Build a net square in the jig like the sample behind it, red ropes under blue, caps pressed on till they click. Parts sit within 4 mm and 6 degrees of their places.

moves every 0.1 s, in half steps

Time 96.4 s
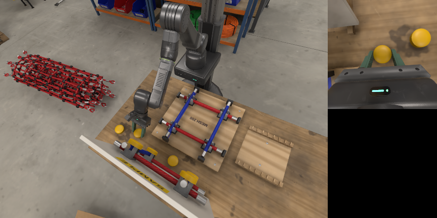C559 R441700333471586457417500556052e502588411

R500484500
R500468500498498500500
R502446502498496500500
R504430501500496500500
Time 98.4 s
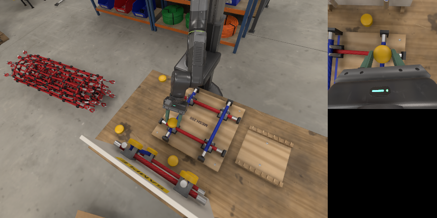C559 R490681337479585452409500541052e528571430

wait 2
R500498502
hold
R500500502
R498504502
R498508500
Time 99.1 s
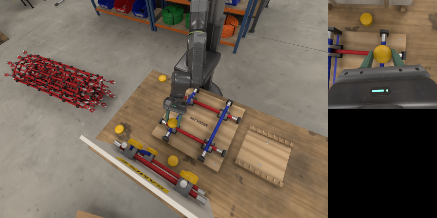C559 R490682337479585452409500541052e528571429

R498510500
R500510502
R500508502
R500508502
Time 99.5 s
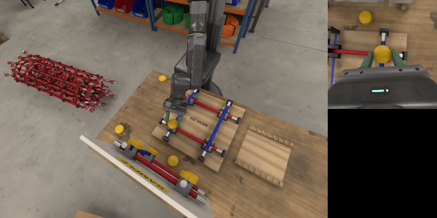C559 R490684337479585452409500541052e528572428

R498510500
R498512498
R498516496
R497522494
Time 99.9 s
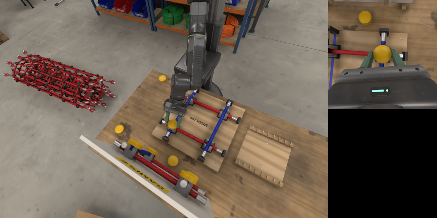C559 R490685337478585452409500541052e527572427

R495526493
R495530493
R495526493
hold
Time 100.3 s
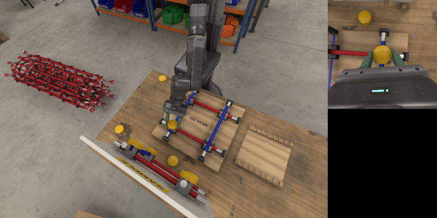C559 R490687337478585452409500541052e527573425

R498512498
R500502504
R501492506
R503484506
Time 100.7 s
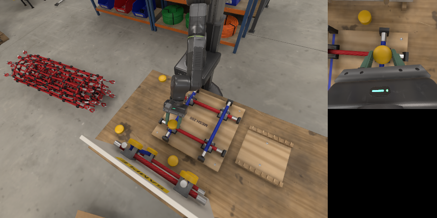C559 R490686337479585452409500541052e527573426

R502484504
hold
hold
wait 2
R500498502
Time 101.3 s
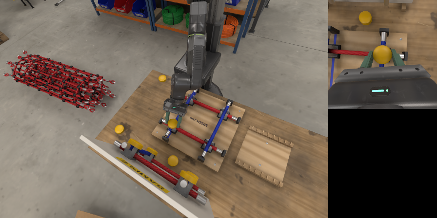C559 R490685337478585452409500541052e528572428

R500500500
R500504500
R500506502
R500504504
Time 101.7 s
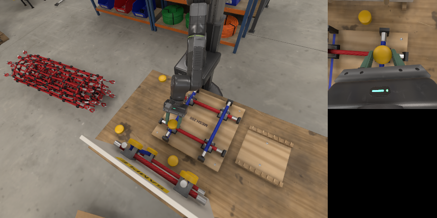C559 R490686337479585453409500541052e527573426

R500502502500500500516
R500500502
hold
hold
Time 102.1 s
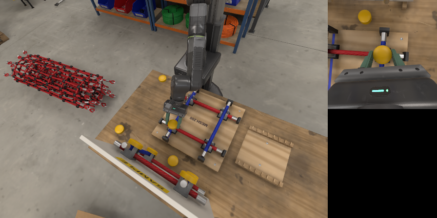C559 R490687337478585453409500541055e527573426

hold
hold
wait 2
R501484506
R501468510
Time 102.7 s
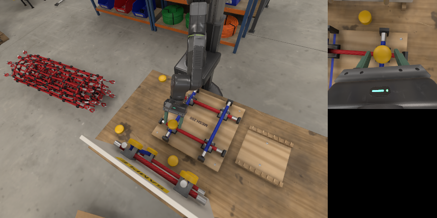C559 R490684337479585452409500541068e528572427

R499456512
R492452513
R471464512500504500500
R449480510500506500508
